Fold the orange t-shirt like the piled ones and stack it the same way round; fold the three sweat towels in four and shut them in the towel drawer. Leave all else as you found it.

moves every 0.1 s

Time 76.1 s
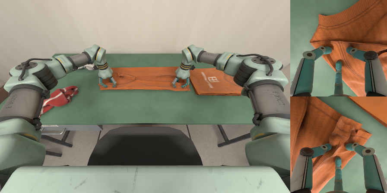C552 R561628378500600500501500400044t500470646i526515646m474514646e595553318 L435628378500600501499499600045t500531647i526486647m474485646e402558316 E500552

R501500486i500501501 L500500486t500499501
R500500485m499503501 L500500484
R500500483 L501500483t500499500i501498500m500498500
R500500482 L501500481
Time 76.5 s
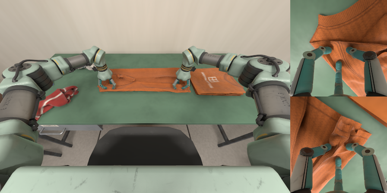C552 R561628374500600501501501400044t500470646i526515647m474514647e599553316 L435628374500600501499499600044t500531647i526485647m474485647e398558314 E500552

R501500480 L500500480m499498500
R501500479m498503500 L500500478i501498501m499499501
R501500478 L500500477m499499501e488506491
R500500478m498503501 L501500477i502498501
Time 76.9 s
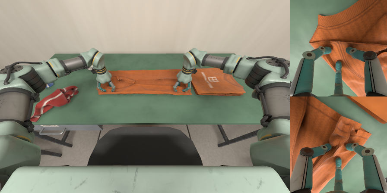C552 R561628368500600501501501400044t500470646i526515647m473515646e603553313 L435628368500600501499499600045t500530647i526485647m474485647e393558310 E500552

R500500483i501502500m499503501 L500500483
hold
L500500495
hold
